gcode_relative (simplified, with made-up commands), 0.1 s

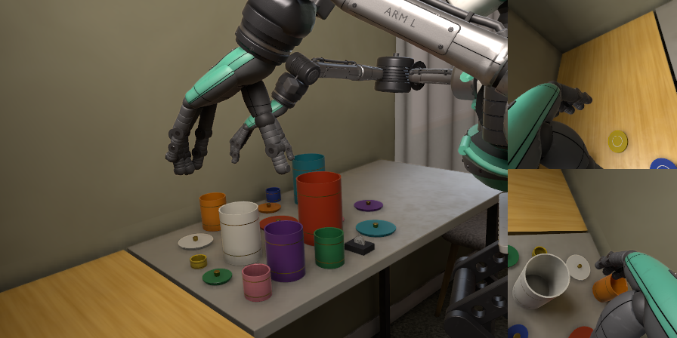R 562 17 224, 0 0 -100, 95 30 -1, 96, tips 15 -19 120, 21 112 121, 4 112 122, -13 113 119, -28 108 100. L 356 495 347, -1 -1 -100, -100 -1 1, 96, tips 15 12 123, 21 -106 124, 4 -106 125, -13 -107 122, -28 -104 102. Base. Camera 88 951 477, 46 -85 -26, -89 -45 -8

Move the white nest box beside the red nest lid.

T1 G91 G1 X7.9 Y14.8 Z-13.1 A-0.2 B-0.3 C-0.3 S96.0
